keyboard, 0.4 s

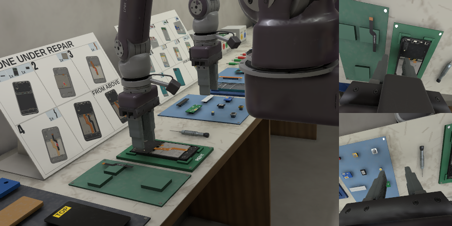R 80 324 1077, 0 100 0, -49 0 -87, 44. L -95 375 875, 0 100 1, 50 0 86, 36. Base. Camera 428, -3 34 94, 100 9 0

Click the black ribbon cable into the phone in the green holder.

R> a1 L> a77 f9 s22 q1
